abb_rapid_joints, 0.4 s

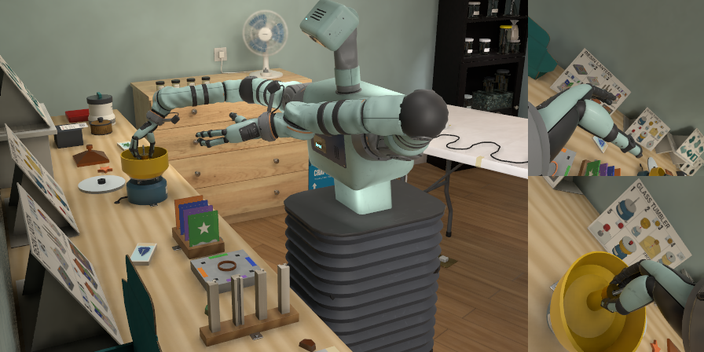R joints 6 87 -1 80 113 -60 0, 459 -591 152, -1 0 -100, 100 7 -1, 23, tips 14 22 105, 18 57 106, 3 58 106. L joints -63 128 83 137 -164 36 7, 432 83 414, 28 -96 -5, -90 -28 33, 81, tips 13 10 103, 18 -89 104, 3 -89 105. Torso joints 250. Base. Camera 873 1372 783, -37 -86 -34, -92 40 -2
T_ROB_R: MoveAbsJ [6.0,87.0,-1.4,79.8,112.8,-60.3,0.4], vmax, fine, tool0;
T_ROB_R: g_MoveTo 23.0;
T_ROB_R: Set_thumb [14.2,22.0,104.7];
T_ROB_R: Set_index [18.0,57.4,105.5];
T_ROB_R: Set_middle [3.0,57.9,105.5];
T_ROB_L: MoveAbsJ [-62.8,128.4,83.3,137.2,-163.9,36.3,6.9], vmax, fine, tool0;
T_ROB_L: g_MoveTo 80.6;
T_ROB_L: Set_thumb [12.7,10.3,103.3];
T_ROB_L: Set_index [17.8,-89.0,104.3];
T_ROB_L: Set_middle [3.4,-89.5,105.3];
Set_torso [250.0];
Set_base [0.0,0.0,0.0];

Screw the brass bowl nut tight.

T_ROB_R: MoveAbsJ [12.9,95.0,-16.1,94.3,80.4,-68.4,81.7], vmax, fine, tool0;
T_ROB_R: g_MoveTo 7.6;
T_ROB_R: Set_thumb [14.2,40.9,98.7];
T_ROB_R: Set_index [17.1,45.0,101.9];
T_ROB_R: Set_middle [4.0,50.3,102.9];
T_ROB_L: MoveAbsJ [-61.9,128.1,83.4,137.5,-162.7,36.4,6.1], vmax, fine, tool0;
Set_torso [247.0];
Set_base [0.0,-0.1,0.0];
